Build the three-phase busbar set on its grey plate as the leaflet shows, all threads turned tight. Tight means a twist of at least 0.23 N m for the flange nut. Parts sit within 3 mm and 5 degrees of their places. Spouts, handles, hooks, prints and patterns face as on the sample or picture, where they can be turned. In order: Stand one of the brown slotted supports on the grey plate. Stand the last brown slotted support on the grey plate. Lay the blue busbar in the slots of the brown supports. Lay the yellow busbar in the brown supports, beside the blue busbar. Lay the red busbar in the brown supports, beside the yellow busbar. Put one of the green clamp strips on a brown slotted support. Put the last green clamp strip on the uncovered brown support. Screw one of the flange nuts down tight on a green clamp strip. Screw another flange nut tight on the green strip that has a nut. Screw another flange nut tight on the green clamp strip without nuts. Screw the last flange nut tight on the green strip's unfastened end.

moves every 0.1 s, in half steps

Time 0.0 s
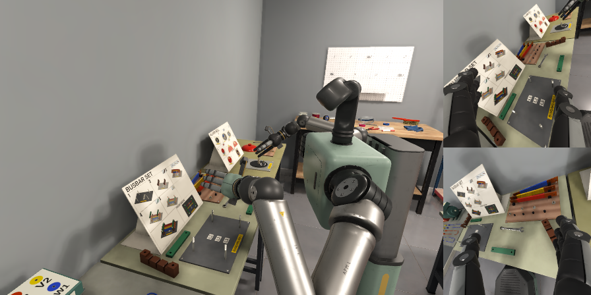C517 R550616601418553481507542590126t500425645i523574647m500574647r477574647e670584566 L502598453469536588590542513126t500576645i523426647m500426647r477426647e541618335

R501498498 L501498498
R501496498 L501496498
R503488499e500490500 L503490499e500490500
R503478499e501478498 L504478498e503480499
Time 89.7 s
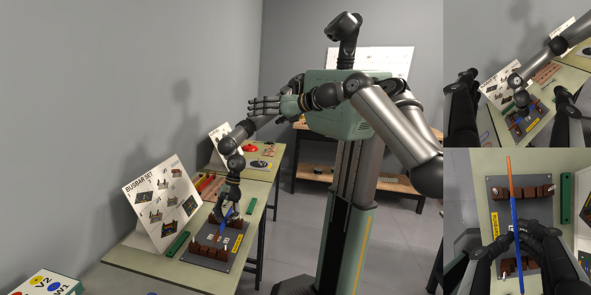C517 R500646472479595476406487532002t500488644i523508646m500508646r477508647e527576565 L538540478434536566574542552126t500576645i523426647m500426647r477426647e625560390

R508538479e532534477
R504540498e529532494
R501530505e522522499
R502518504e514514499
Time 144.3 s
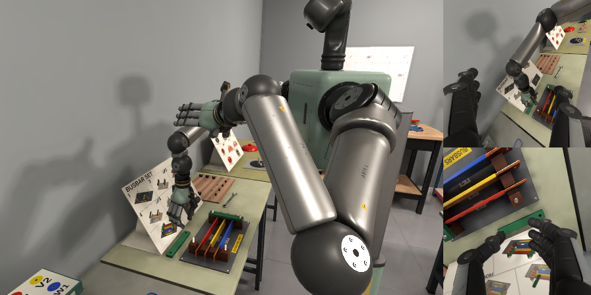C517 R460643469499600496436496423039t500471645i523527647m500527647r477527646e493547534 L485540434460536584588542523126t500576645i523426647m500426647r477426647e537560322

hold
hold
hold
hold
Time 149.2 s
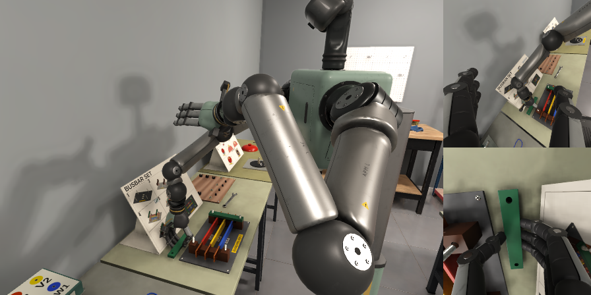C517 R453670469497600501405497532023t500472644i523513646m500513646r477513646e498567520 L485540434460536584588542523126t500576645i523426647m500426647r477426647e537560322

Rt500515496m500493498
hold
R501498503
R501482503
R502456501e489478515
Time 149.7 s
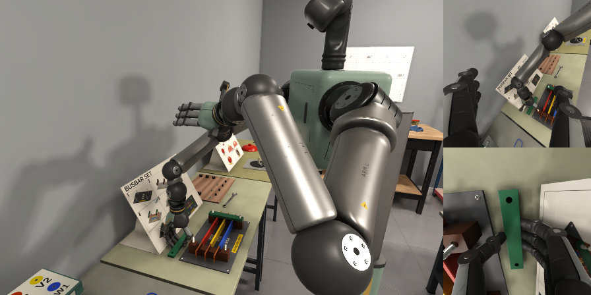C517 R453669470497600501405497532023t500473644i523513646m500513646r477513646e498566521 L485540434460536584588542523126t500576645i523426647m500426647r477426647e537560322

R502432501499498502500e485466522
R511420497500490500500
R521416491501476498500
R530424485501460498500e483454513
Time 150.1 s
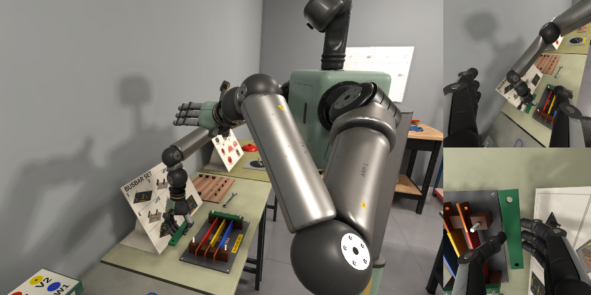C517 R455653468496600501403496524023t500473644i523513646m500514646r477514646e495559526 L485540434460536584588542523126t500576645i523426647m500426647r477426647e537560322

R539444481499448497500e480448507
R548464477499440497500e480446498
R552478474499432497500e486460492
R555486472499426497500e486462485
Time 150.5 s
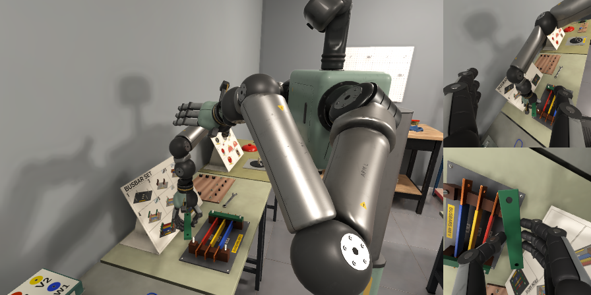C517 R465644463497600499402497479023t500473644i523513646m500514646r477514646e492548527 L485540434460536584588542523126t500576645i523426647m500426647r477426647e537560322

R557494473499424497500e486466480
R557498473498424499500e490480481
R560502472498424499500e495492481
R553504475498430499500e496496479
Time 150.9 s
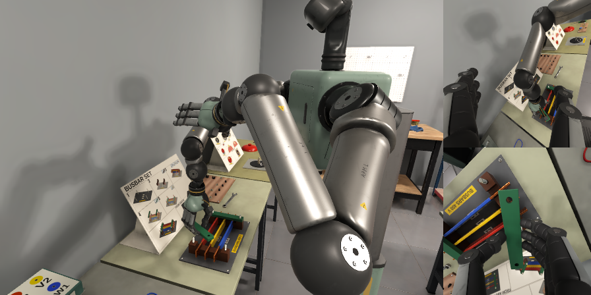C517 R477644457498600498429498430023t500473644i523513646m500514646r477514646e490543524 L485540434460536584588542523126t500576645i523426647m500426647r477426647e537560322

R548506477498436499500e495496476
R540510482498448499500
R531516486498460499500
R520518493500474500500
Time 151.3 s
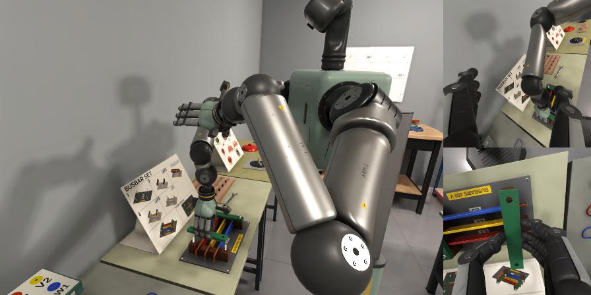C517 R486647453500600497463498407023t500473644i523513646m500514646r477514646e489543520 L485540434460536584588542523126t500576645i523426647m500426647r477426647e537560322

R510516499
R504512500500496500500
hold
hold
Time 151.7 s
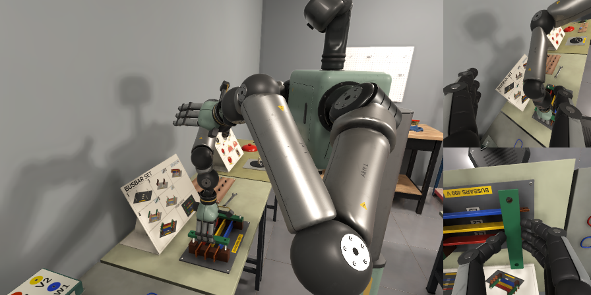C517 R487650452500600498468498405023t500473644i523513646m500514646r477514646e489545518 L485540434460536584588542523126t500576645i523426647m500426647r477426647e537560322

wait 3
R502500504
R503504506499500502500
R505508507
R505510507499500502500
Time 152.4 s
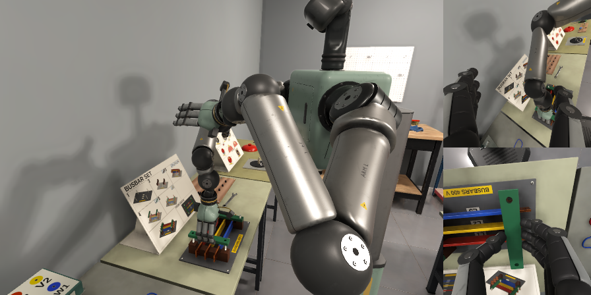C517 R487651453499600497468497405023t500473644i523513646m500514646r477514646e489545519 L485540434460536584588542523126t500576645i523426647m500426647r477426647e537560322

R504508505
R503508502
R502508501
R502508501
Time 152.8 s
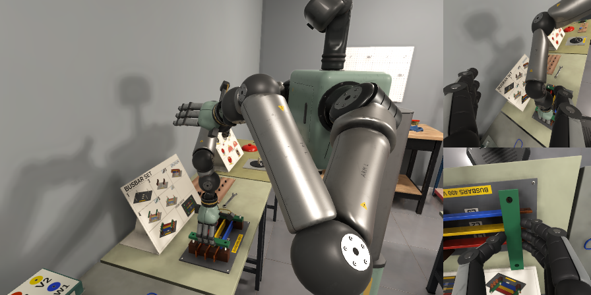C517 R487653453499600497468497405023t500473644i523514646m500514646r477514646e490547519 L485540434460536584588542523126t500576645i523426647m500426647r477426647e537560322

R502506501
R501504503
R501502503
hold
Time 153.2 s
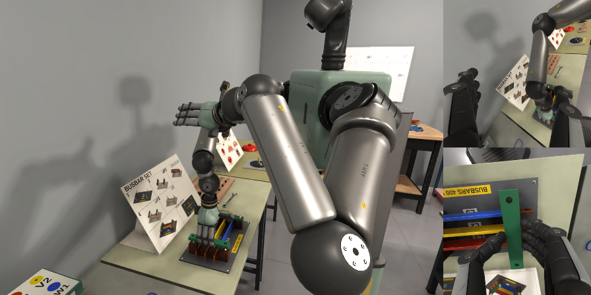C517 R487654453499600497468497405023t500473644i523514646m500514646r477514646e490548519 L485540434460536584588542523126t500576645i523426647m500426647r477426647e537560322

hold
R502512501
R502522501
R503522502
R502512504t500511497i500494498m500494498r500494498
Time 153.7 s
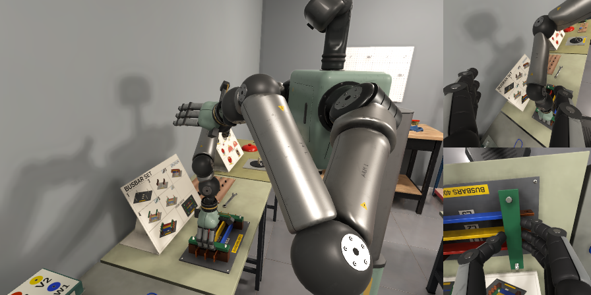C517 R487658453499600497468497405023t500473644i523514646m500514646r477514646e491550518 L485540434460536584588542523126t500576645i523426647m500426647r477426647e537560322

Rt500504499i500498499m500498499r500498499
Rt500499500i500501500m500501500r500501500
R502498501
Rt500499500i500501500m500501500r500501500
Rt500499500i500501500m500501500r500501500
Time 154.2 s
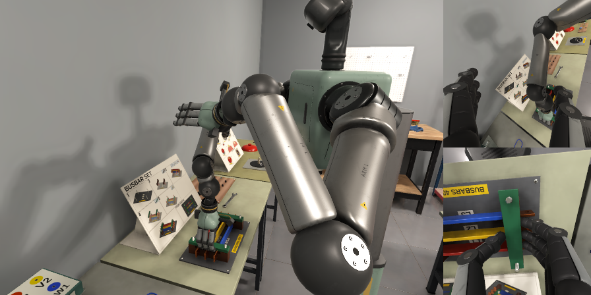C517 R487659453499600497468497405026t500471644i523515647m500515647r477515647e491550518 L485540434460536584588542523126t500576645i523426647m500426647r477426647e537560322

Rt500497500i500503500m500503500r500503500
Rt500496500i500504500m500504500r500503500
Rt500496500i500503500m500503500
R502496504i500505500m500505500r500505500
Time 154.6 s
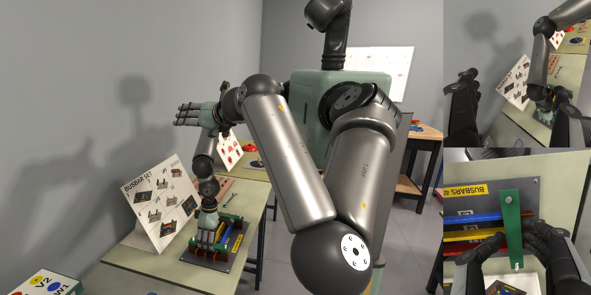C517 R487659453499600497468497405032t500468644i523518647m500519647r477518647e491550518 L485540434460536584588542523126t500576645i523426647m500426647r477426647e537560322

R502480504t500499501i500508500m500508500r500508500
R501460503t500501501
R502446501e492466507
R502444501t500503500e492462507
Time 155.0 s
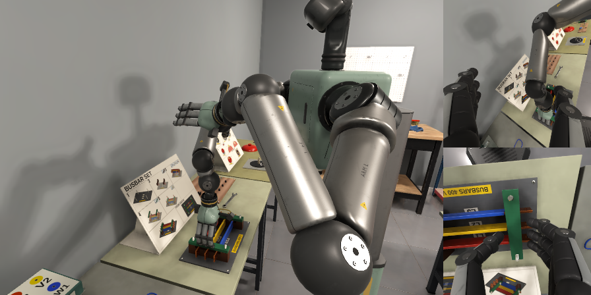C517 R487651453499600497468497405040t500468645i523526647m500526647r477525647e490546520 L485540434460536584588542523126t500576645i523426647m500426647r477426647e537560322

R502452501
R502468501t500503500
R502482501t500503500
hold
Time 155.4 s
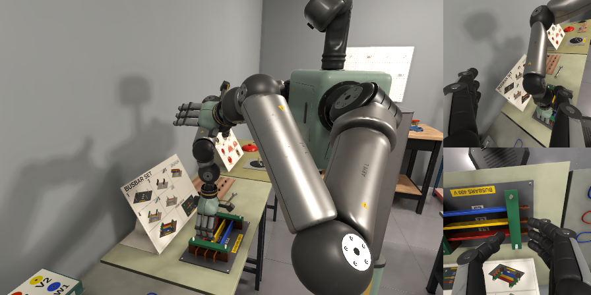C517 R487644453499600497468497405038t500470645i523526647m500526647r477526647e489541521 L485540434460536584588542523126t500576645i523426647m500426647r477426647e537560322

hold
R502500504
Rr500501500
Rt500494502i500510502m500506501r500510502
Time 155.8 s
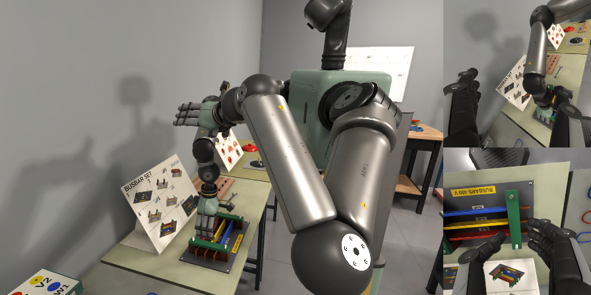C517 R487644453499600497468497405037t500472645i523526647m500526647r477526647e489541521 L485540434460536584588542523126t500576645i523426647m500426647r477426647e537560322

Rt500480505i500528504m500520504r500528504
Rt500464503i500556495m500536502r500556495
Rt500459499i500564483m500541499r500564483
Rt500469497i500544484m500531496r500544484
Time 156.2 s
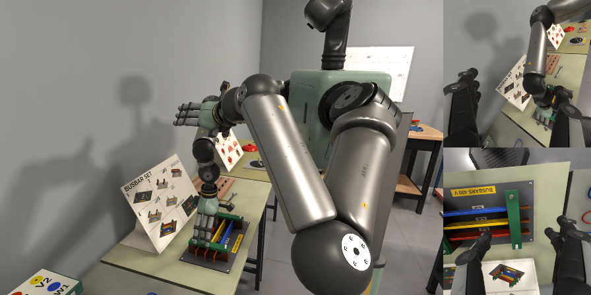C517 R487644453499600497468497405107t500438649i523585642m500564650r477584642e489541521 L485540434460536584588542523126t500576645i523426647m500426647r477426647e537560322

Ri500520489r500519489
Rt500490497i500510492m500506498r500511491
Ri500508493r500509493
R502498504t500498499i500507494m500499500
